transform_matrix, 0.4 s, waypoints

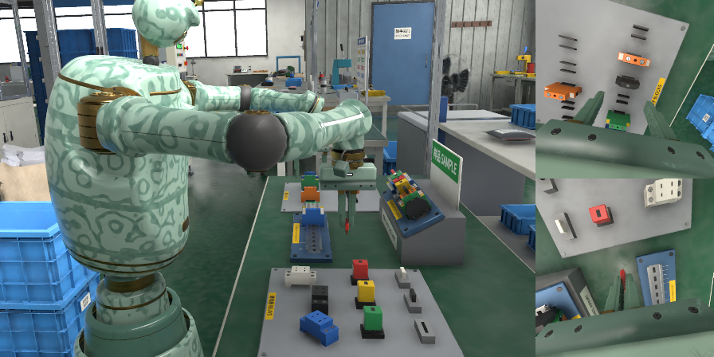R 539 -138 85, 0 -1 -100, -100 1 0, 6. L 474 322 70, 0 0 -100, -100 1 0, 70. Base. Camera 444 -1066 427, -7 96 -26, 100 7 -3
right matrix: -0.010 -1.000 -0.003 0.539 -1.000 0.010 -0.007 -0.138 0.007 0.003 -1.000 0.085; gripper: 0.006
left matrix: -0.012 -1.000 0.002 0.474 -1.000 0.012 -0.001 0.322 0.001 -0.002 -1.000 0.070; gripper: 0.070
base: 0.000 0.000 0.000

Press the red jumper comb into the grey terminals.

right matrix: -0.009 -1.000 -0.004 0.496 -1.000 0.009 -0.004 -0.013 0.004 0.004 -1.000 0.088; gripper: 0.000
left matrix: -0.011 -1.000 0.002 0.475 -1.000 0.011 0.004 0.426 -0.004 -0.002 -1.000 0.068
